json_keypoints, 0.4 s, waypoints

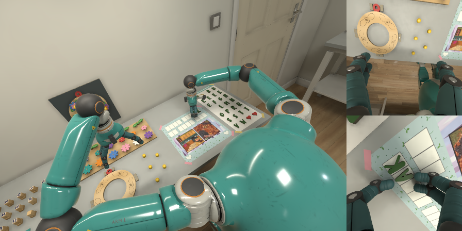R 560 -126 5, -1 0 -100, -83 55 0, 34, tips 0 -27 129, 12 25 131, -12 24 131. L 385 339 235, 0 -1 -100, 0 -100 1, 126, tips 0 75 145, 12 -74 147, -12 -74 147. Base. Camera -43 298 717, 66 -30 -69, -55 -82 -17
{"right": {"points": [561.1, -125.8, 125.4, 582.8, -141.3, 5.3, 537.7, -111.4, 5.5], "thumb": [0.0, -26.5, 129.4], "index": [11.5, 25.1, 131.2], "middle": [-11.5, 24.2, 130.5]}, "left": {"points": [385.4, 339.6, 355.0, 385.1, 265.6, 235.6, 385.1, 411.7, 234.5], "thumb": [0.0, 75.1, 145.4], "index": [11.5, -74.0, 146.6], "middle": [-11.5, -74.0, 146.6]}, "base": [0.0, 0.0, 0.000]}

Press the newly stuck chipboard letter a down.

{"right": {"points": [541.9, -121.7, 127.2, 563.2, -136.7, 7.1, 518.5, -107.8, 7.3], "thumb": [0.0, -25.5, 129.4], "index": [11.5, 25.3, 131.1], "middle": [-11.5, 24.0, 130.2]}, "left": {"points": [384.2, 339.1, 355.0, 384.4, 265.8, 235.2, 384.4, 411.9, 234.8]}, "base": [0.2, 0.4, 0.000]}
